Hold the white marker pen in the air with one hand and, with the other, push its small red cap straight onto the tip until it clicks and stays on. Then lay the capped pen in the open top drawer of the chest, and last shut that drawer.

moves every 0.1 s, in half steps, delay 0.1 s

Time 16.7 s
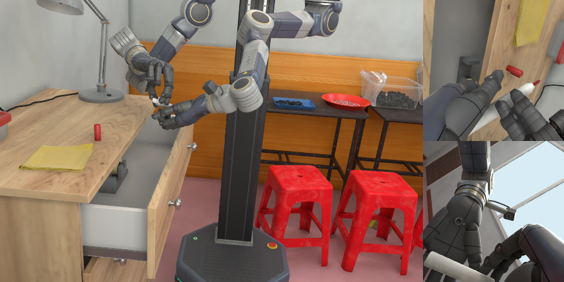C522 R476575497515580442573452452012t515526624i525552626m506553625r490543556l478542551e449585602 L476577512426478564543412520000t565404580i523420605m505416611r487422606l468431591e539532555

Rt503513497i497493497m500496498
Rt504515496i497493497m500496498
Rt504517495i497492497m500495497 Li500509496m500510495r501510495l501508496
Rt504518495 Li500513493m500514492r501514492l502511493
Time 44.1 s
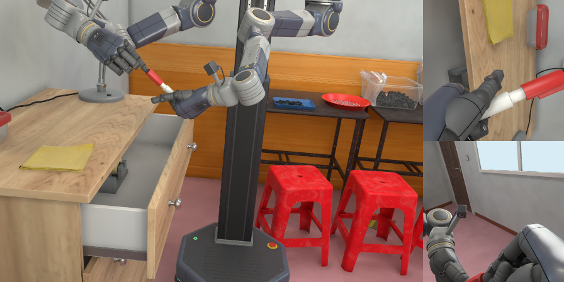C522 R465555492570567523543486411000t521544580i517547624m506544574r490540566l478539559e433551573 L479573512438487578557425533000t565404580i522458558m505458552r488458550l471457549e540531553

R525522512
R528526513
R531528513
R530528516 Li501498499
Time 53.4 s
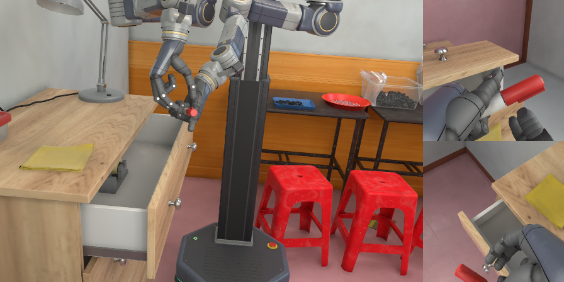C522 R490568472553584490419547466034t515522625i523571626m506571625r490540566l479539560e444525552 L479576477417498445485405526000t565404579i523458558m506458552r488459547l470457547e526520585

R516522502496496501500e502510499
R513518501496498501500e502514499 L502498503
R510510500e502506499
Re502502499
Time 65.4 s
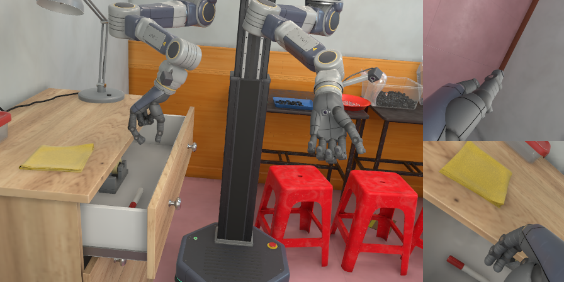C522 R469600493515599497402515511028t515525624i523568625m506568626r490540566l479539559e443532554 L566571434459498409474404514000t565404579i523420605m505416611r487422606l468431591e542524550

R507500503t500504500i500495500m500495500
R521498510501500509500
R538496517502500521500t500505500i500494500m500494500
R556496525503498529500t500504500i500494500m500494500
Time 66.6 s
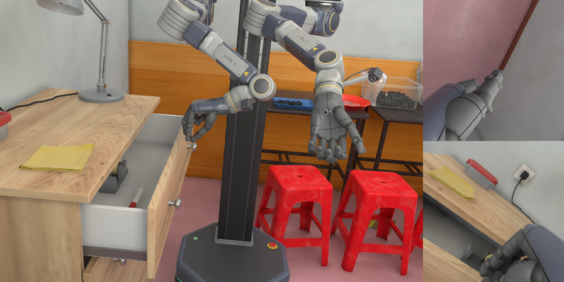C522 R497604506459591503409459510000t516539625i524551626m506551626r490540566l479539559e483527533 L566571434459498409474404514000t565404579i523420605m505416611r487422606l468431591e542524550

R510592508504498527500t500505498i499497498m500497498e589586510
R498604504502500525500t501508497i499495498m500495497r500500498l500501499e576604526
R491598501500500522500t501509496i499495498r500500497l501500497e566610537
R472576505501498516500t500503499i499498499m500498499r500500497l501501497
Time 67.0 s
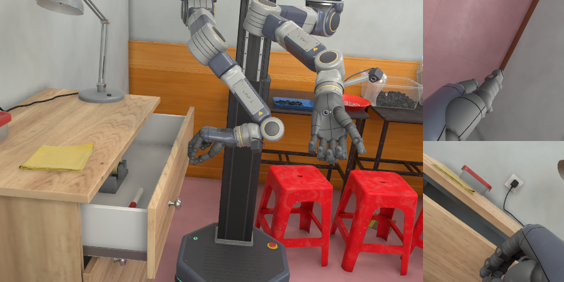C522 R498623507441581506420441508000t515542624i524550625m507550625r490540565l478539558e504543535 L566571433459498409474404514000t565404579i523420605m505416611r487422606l468431591e542524550

R450550508500498510500t500503499r500500497
R434524506r500500497l500501498
R428506508500500500500r500501498
R420500506m500504502e427496492
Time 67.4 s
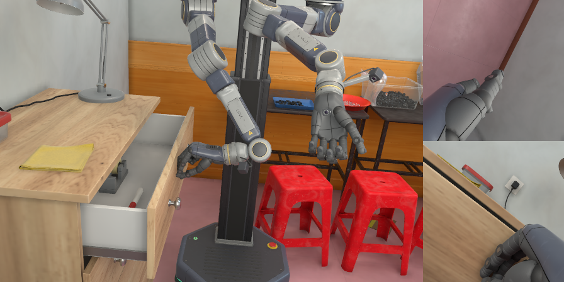C522 R489632508436576505424435507000t516539625i523549625m506543622r490540561l479540555e504555539 L567571434459497409474404514000t565404579i523420605m505416611r487422606l468431591e542524550

R408502507i500499500e421494493
R403502510t500505498m500507502e422488495
R404502512e421490501
R410502510m500507503e424496508
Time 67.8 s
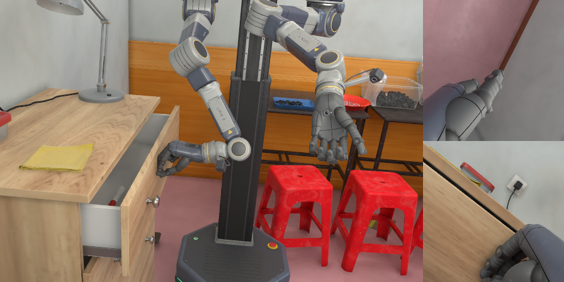C522 R473632509435576506424435506000t516539624i523549625m505543622r490541561l479540555e490553538 L567571433458498409474404514000t565404579i523420605m505416611r487422606l468431591e542524550

R420500511e429500512
R436500509e445500511 L503498505
R448500509e455504511
R455500509e459504514
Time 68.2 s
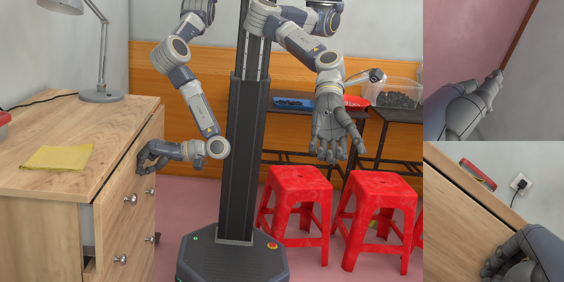C522 R459632510435576506424435506000t516539624i523549625m505543622r490541561l479540555e477553540 L567571433458498409474404514000t565404579i523420605m505416611r487422606l468431591e542524550

R455500509e465504512
R455500509
R458500509
R468500507
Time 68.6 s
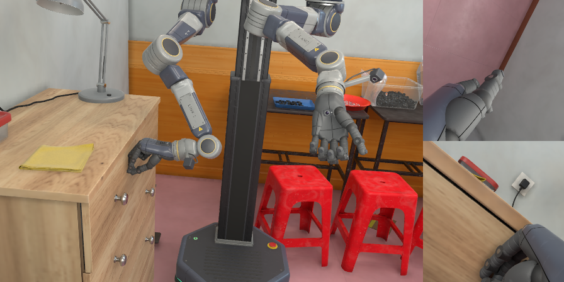C522 R453632511435576506424435506000t516539624i523549625m505543622r490541561l479540555e471554542 L567571433459498409474404514000t565404579i523420605m505416611r487422606l468431591e542524550

R480500506
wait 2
Rt501504499m500508503
Rt501504498
R487500506 L495496503
R505498504
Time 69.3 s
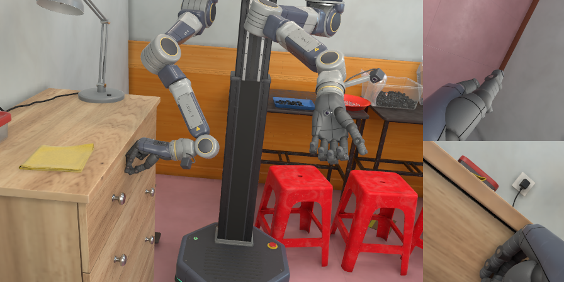C522 R452632511435576506424435506000t516538624i523548625m505542622r490541561l479540555e470554542 L567571433459498409474404514000t565404579i523420605m505416611r487422606l468431591e542524550

R530494501
R563488489499496498500t500504499
R586484473500490500500e565498482 L502500503
R588482448502482499500m500499500 L508500502
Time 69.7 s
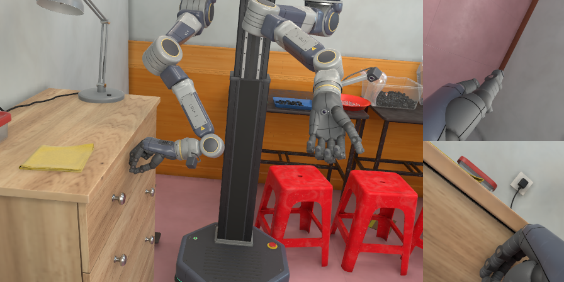C522 R458631510435576505424435506000t516540623i523549625m505550625r490541561l479540555e474554542 L565570434458498409474405514000t565404579i523420605m505416611r487422606l468431591e542524550

R576482427502474499500
R559486419503468501500
R545486421503468501500
R531488435502472499500 L495498503
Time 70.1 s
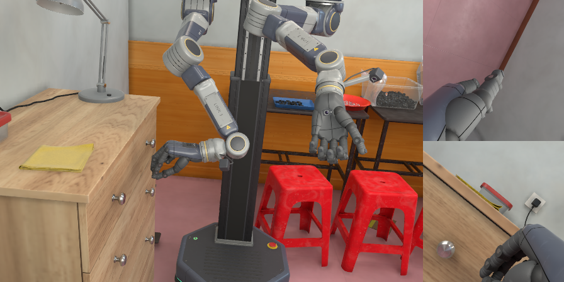C522 R475628495435576495424435491000t516540623i524550625m505549625r490541561l479540555e488553538 L567571433459498409474404514000t565404579i523420605m505416611r487422606l468431591e542524550

R522490454502478499500
R513496477m501499499
R505498494
hold
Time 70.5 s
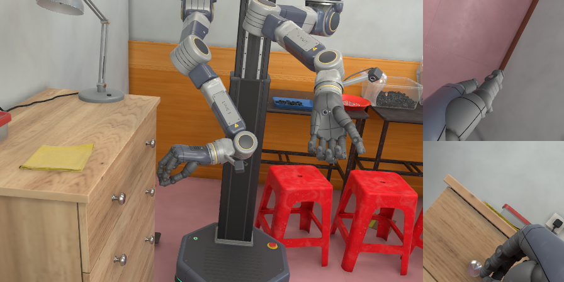C522 R480626484437576487427436478000t516540623i524550625m506549625r490541561l479540555e493552537 L566571433459498409474404514000t565404579i523420605m505416611r487422606l468431591e542524550

Rm500499500
hold
Rt501504500
R498498504
R495498503t501504499
hold
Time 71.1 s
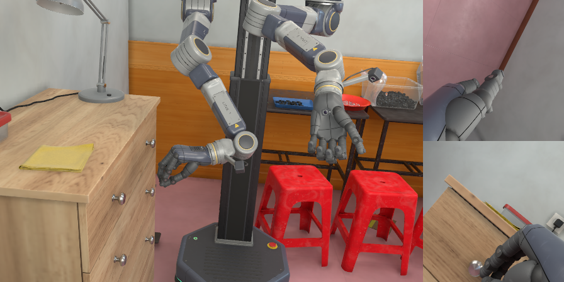C522 R480627484437577487426436478000t516540624i524550625m506549625r490541561l479540555e493552537 L566571433459498409474404514000t565404579i523420605m505416611r487422606l468431591e542524550

hold
hold
R502496503 L502496503
R502488503e497496502 L502488503e504490495
R499476503e497484502 L501474502e504478495
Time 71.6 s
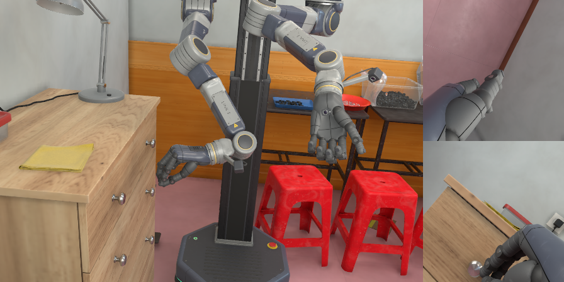C522 R479626484437576487427436478000t516541624i524550625m506549625r490541561l479540555e492552537 L566571434459498409474404514000t565404579i523420605m505416611r487422606l468431591e542524550

R499464503e499470503 L501462502e502468496
R499454503e500460500 L501454504e502460496
R499450503e499456498 L501452504e503458498
R501454502e500460500 L501456502e502460496
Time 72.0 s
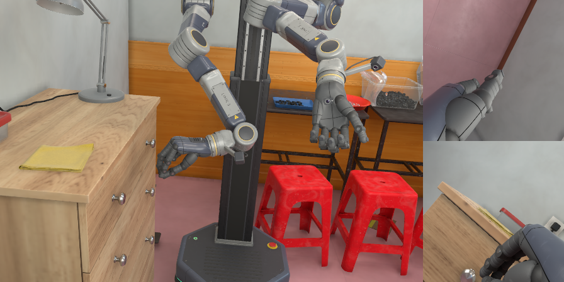C522 R479619484437577487426436478000t516541624i524550625m506549625r490541561l479540555e491545537 L566563433459498409474404514000t565404579i523420605m505416611r487422606l468431591e542517550

R501460502e503464501 L501460502e504462495
R501464502e504466502 L501464502e502466496
R501460502e503464501 L502460503e502466496
R501460504e503464501 L501460504e502464496
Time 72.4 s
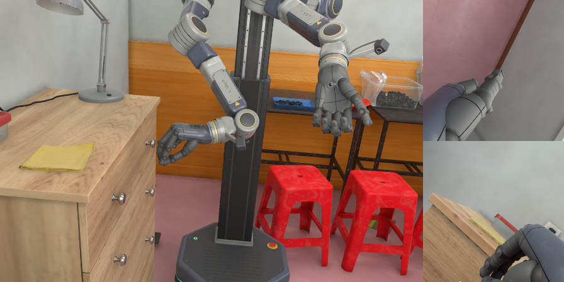C522 R479610484437577487426436478000t516541624i524550625m506549625r490541561l479540555e491537537 L566554433459498409474404514000t565404579i523420605m505416611r487422606l468431591e542508550

R501458504e501464502 L501460504e502462496
R499458503e503462501 L501458502e504462495
R499462503e504464502 L501462502e504464495
R501462502e506464501 L501462502e504464495
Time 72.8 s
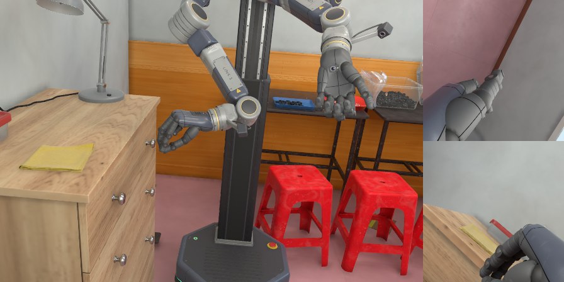C522 R479601484437577487426436478000t516541624i524550625m506549625r490541561l479540555e490528537 L566545434458498409474404514000t565404579i523420605m505416611r487422606l468431591e542499550

R501460502e504464502 L502462503e502464496
R501456502e503460501 L502456503e502460496
R501458504e503462501 L501458504e502462496
R501460504e504464502 L499462503e502464496
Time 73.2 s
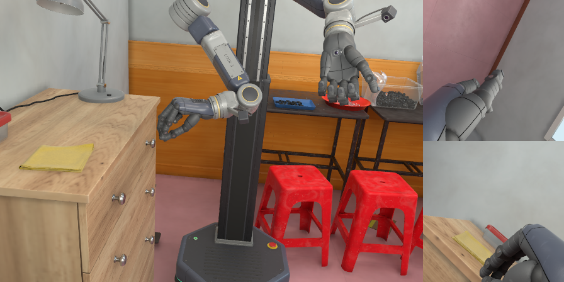C522 R479593484437577487426436478000t516541624i524550625m506549625r490541561l479540555e491519537 L566537433459498409474404514000t565404579i523420605m505416611r487422606l468431591e542490550

R499462503e507466503 L501464502e504464495
R501468502e511470505 L502468503e505466494
R501480502e509482503 L502480503e504478495
hold
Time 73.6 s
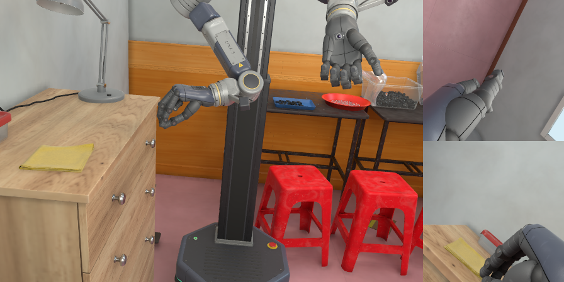C522 R479585484437577487426436479000t516541624i524550625m506549625r490541561l479540555e491511538 L566529433459498409474404514000t565404579i523420605m505416611r487422606l468431591e542482550

hold
L499496503
hold
hold
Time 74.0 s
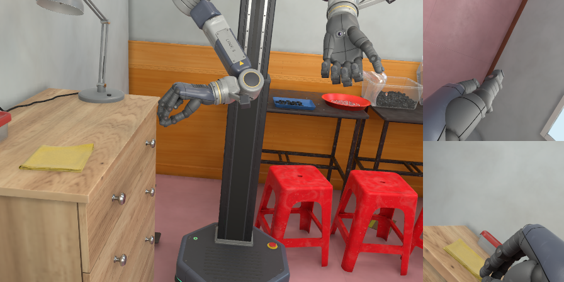C522 R479584484437576487427436478000t516541624i524550625m506549625r490541561l479540555e492510538 L566528433459498409474404514000t565404579i523420605m505416611r487422606l468431591e542481550

hold
Re490516507
R502498503e480532516
Re477538520
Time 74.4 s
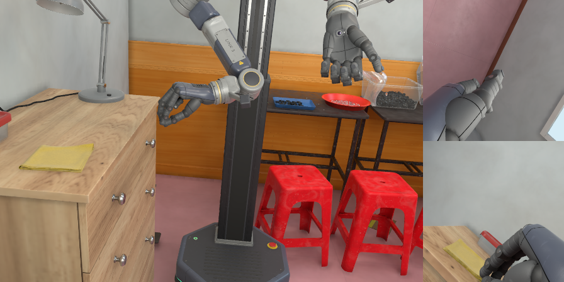C522 R479584484437577487426436478000t516541624i524550625m506549625r490541561l479540555e490511538 L566528433458498409474404514000t565404579i523420605m505416611r487422606l468431591e542481550

Re483540521
Re486538522
Re489536522
Re492536524
